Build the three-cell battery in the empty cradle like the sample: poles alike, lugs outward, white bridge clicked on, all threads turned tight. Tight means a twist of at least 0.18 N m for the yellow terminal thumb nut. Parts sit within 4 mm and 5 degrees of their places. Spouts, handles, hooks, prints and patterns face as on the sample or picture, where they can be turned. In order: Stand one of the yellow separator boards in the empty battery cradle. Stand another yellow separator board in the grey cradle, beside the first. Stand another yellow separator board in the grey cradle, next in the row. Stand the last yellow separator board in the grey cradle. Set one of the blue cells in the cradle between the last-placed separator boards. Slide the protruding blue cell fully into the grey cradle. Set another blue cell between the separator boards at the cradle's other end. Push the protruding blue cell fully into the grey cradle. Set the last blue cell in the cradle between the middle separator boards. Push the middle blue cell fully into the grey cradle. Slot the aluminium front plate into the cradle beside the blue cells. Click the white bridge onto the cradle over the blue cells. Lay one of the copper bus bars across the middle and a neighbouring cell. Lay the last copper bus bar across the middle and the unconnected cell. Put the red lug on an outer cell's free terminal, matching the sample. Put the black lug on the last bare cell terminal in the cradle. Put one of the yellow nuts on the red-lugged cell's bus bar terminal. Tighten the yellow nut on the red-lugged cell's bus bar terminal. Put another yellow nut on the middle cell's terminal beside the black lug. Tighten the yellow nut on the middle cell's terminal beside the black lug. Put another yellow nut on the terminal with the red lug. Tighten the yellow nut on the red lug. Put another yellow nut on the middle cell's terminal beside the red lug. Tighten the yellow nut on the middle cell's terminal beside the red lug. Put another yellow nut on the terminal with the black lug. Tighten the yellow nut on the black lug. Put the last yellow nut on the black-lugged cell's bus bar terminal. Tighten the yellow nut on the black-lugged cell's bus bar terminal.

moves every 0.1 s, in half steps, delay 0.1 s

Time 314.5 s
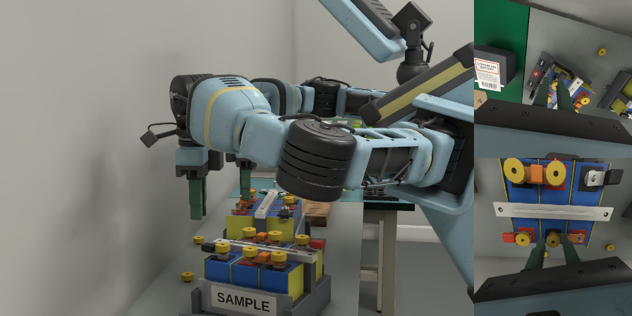C511 R502604630500600500511500401033e555552688 L481590536500600500520500598016e526553475

R500500500500526500500
R500500500500566500500
R500500500500596500500
R500500500500610500500e500488498
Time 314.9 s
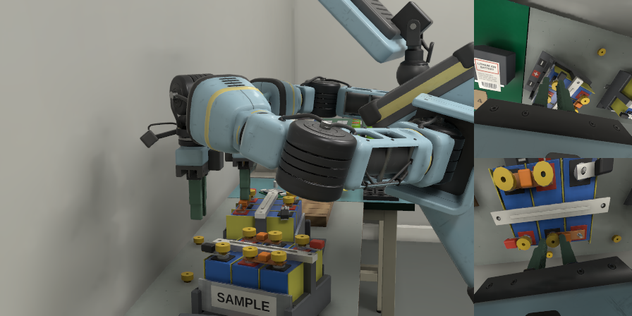C511 R502604630500600500481500402025e555552688 L481590536500600500520500598016e526553475

R500500500500612500500
R500500500500612500500
R500500500500612500500
R500500500500612500500
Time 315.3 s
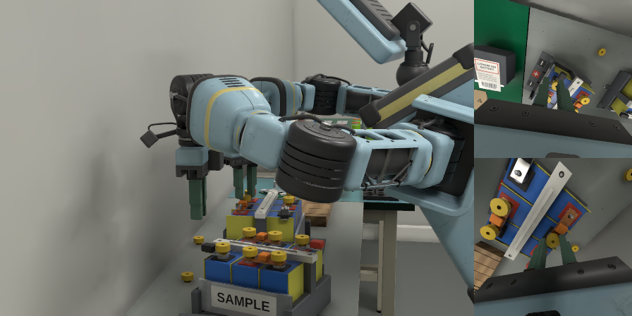C511 R502604630499600500415500447025e555550687 L481590536500600500520500598016e526553475

R500500500500612500500
R500500500500612500500e502484496 Le500498500
R500500500500612498500
R500500500500612500500
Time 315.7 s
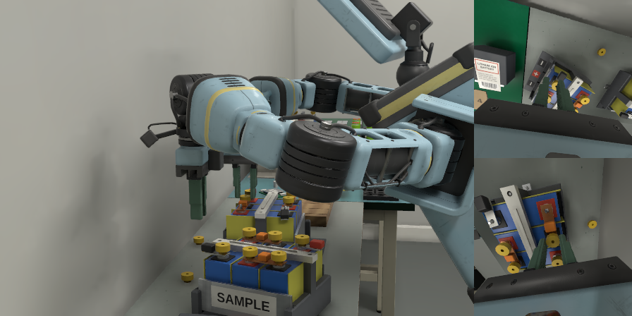C511 R502604630499600500404499527025e555548687 L481590536500600500520500598016e526553475

R500500500500612500500
R500500500500612500500
R500500500500614500500
R500500500500614500500e502484496
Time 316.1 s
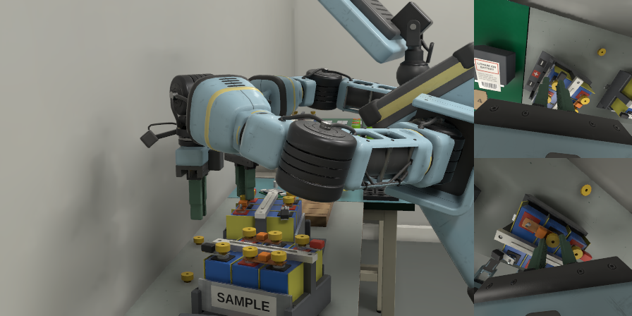C511 R502605630499600501454499589025e555546687 L481590536500600500520500598016e526553475

R500500500500612500500
R500500500500612500500
R500498500500612500500
R500498500500612500500
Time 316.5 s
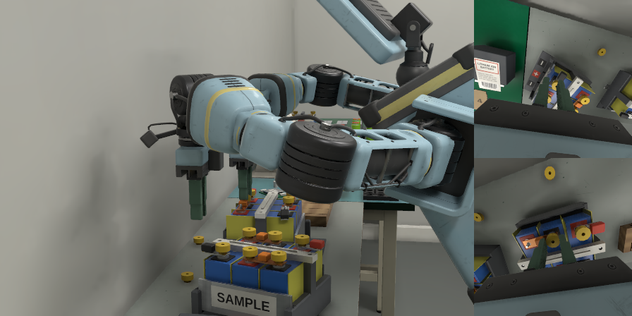C511 R502605630500600501535500594025e556543686 L481590536500600500520500598016e526553475

R500500500500612500500e504480496
R500500500500614500500
R500500500500610500500
R500500500500584500500
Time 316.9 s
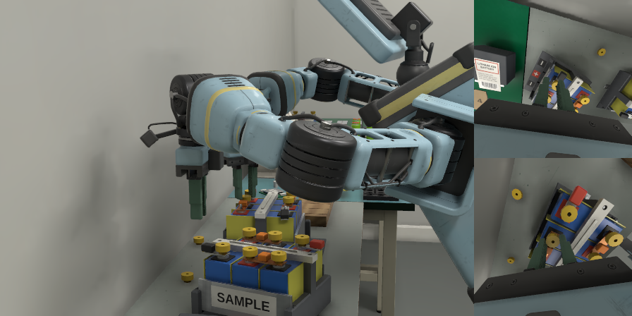C511 R502604630499600500593501538025e556540685 L481590536500600500520500598016e526553475

R500500500500552500500
R500500500500526500500
hold
hold
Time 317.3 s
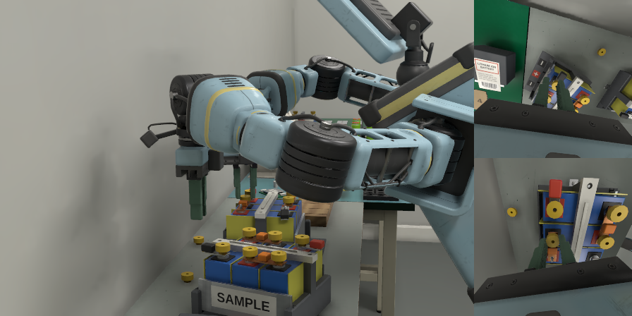C511 R502604630499600500600501507024e557538685 L481590536500600500520500598016e526553475

R500500500500530498500
R500500500500550498500
R500500500500538500500
R500500500500518500500
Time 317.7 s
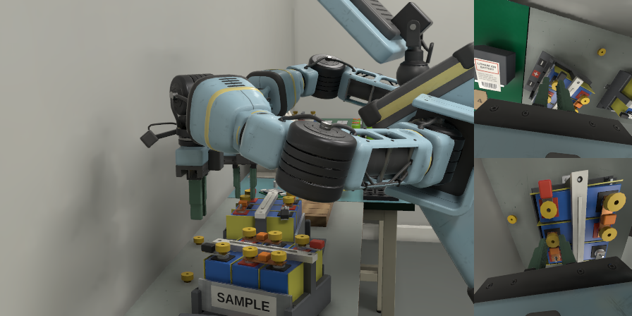C511 R502604630500600500599500487024e557538684 L481590536500600500520500598016e526553475

hold
hold
R500500502500528500500
R500500502500550500500
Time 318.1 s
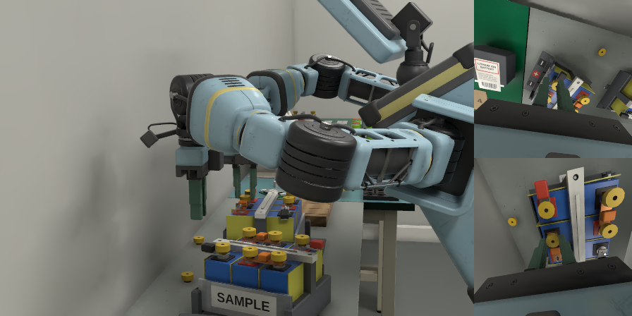C511 R502604630499600500598501482025e557537684 L481590536500600500520500598016e526553475

R502500500500540500500
hold
hold
hold
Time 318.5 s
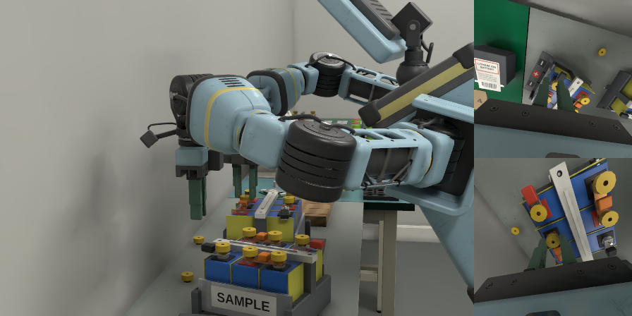C511 R502605630499600500592501461025e557536684 L481590536500600500520500598016e526553475

R500498500500502498510
R500498500500502498507
hold
hold
hold
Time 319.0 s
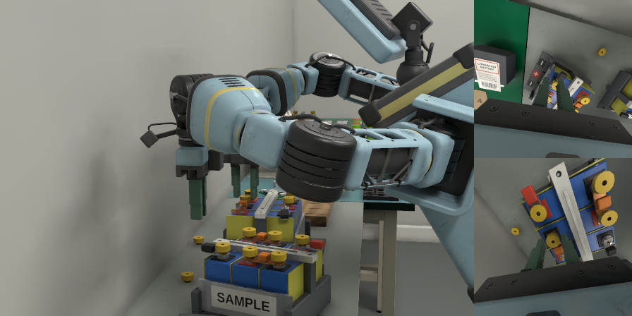C511 R502604630500600500592500461032e557536684 L481590536500600500520500598016e526553475

hold
R500488500 L497506514500498500526
R502472504 L493512531500496500500
R512460521500498502500 L489524551500492500500
R524458542500494500500 L486536568500488500500
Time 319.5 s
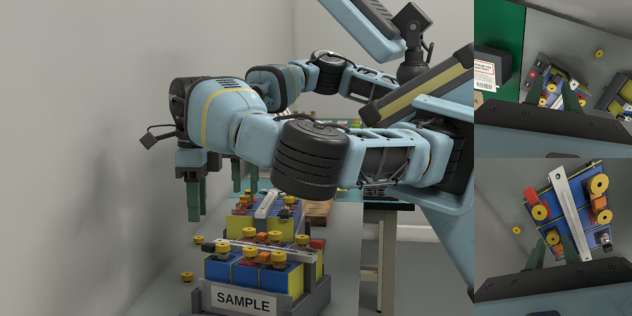C511 R503600630500600500592500461032e557535684 L480592540500600500518500598042e524553477

R538470565500492500500 L485550580500488500500
R548486582500490500500e553484574 L483562582500488500500e457504556
R552494590500490500500e561488579 L483570580500486500500
R552494588500490498500 L483572576500486500500
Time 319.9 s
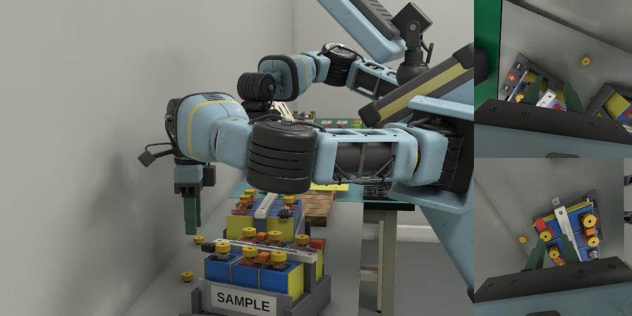C511 R511595645499600500594501467032e566531696 L477604557500600500509500600042e515554487

R550492588500490498500 L485578574500488500500
R550494590500490500500 L485578574502488502500
R552494590500492500500 L486570568502488502500
R552494588500490498500 L489560557500490500500
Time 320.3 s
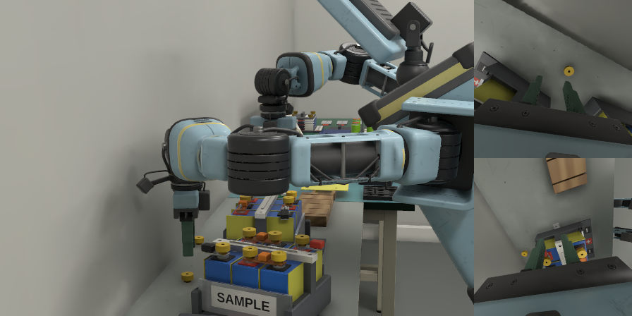C511 R522594665499600500596501474032e580531712 L474620573500600500499500600042e507559501

R552494588500490498500 L492544541500494500500
R550494588500490500500e581512547 L494526525
R552494588502490500500e580514541 L497512510500498502500
R552494588502490500500e577518535 L500504504
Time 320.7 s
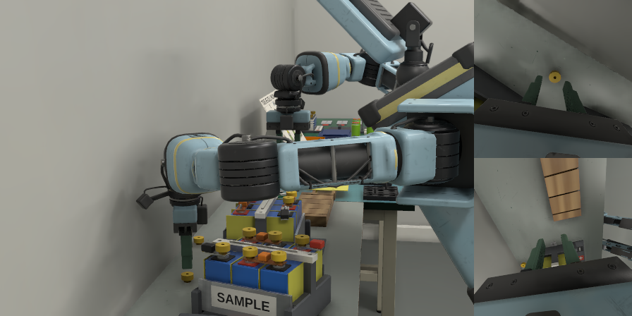C511 R533592684500600500598500481032e597534724 L472628581500600500495500600042e504563510

R550494588500490500500e579520531
R550494588500490500500e577534529
R550494588500492498500e573542526
R550496588500492498500
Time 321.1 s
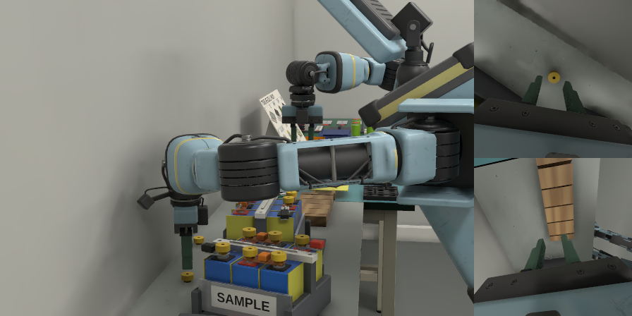C511 R544591703500600500599500488032e615539731 L472629581500600500495500600042e504563510

R545494580502492500500
R538494569502492500500
R526496548
R517500531500496500500
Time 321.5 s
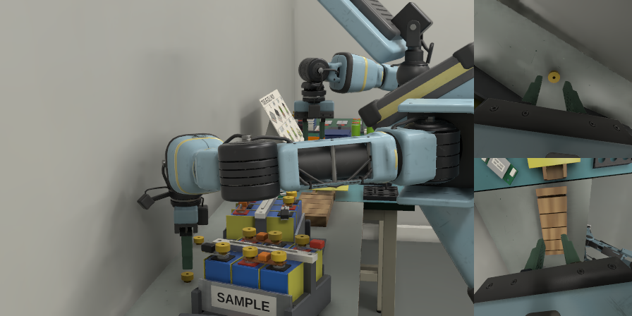C511 R553590719500600500600500494032e628546735 L472628581500600500495500600042e504563510

R507500513
R502500504
hold
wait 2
L500510502500496498500
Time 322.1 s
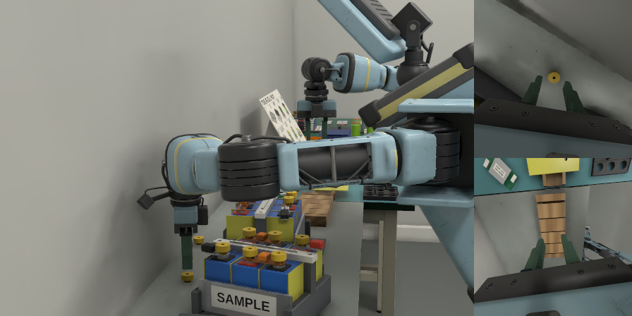C511 R555590722500600500600500495032e631547735 L472628581500600500495500600042e504563510

L500518504500492498500
L500526502500492500500
L500526502
L500518500
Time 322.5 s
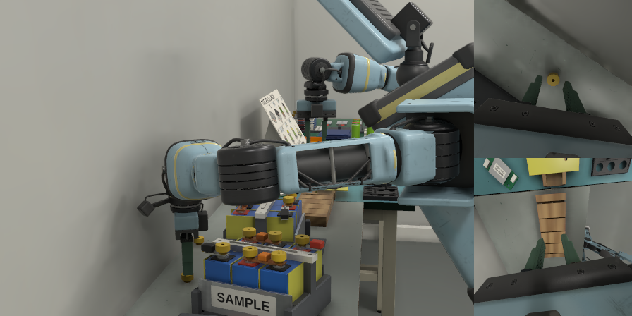C511 R555590722500600500600500495032e631547735 L472633582500600500490500600042e503565511

hold
hold
L500500500500500500460
L500500500500500500460
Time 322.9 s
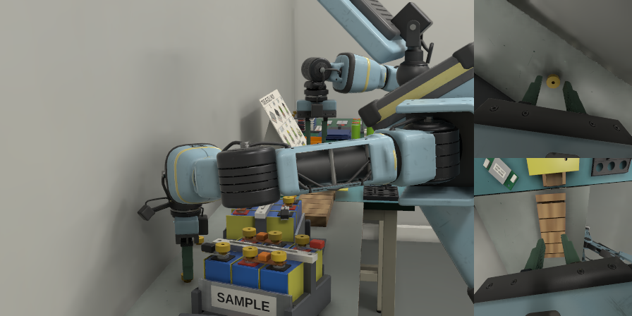C511 R555590722500600500600500495032e631547735 L472634582500600500490500600042e503566511

L500500500500500500463
hold
hold
hold
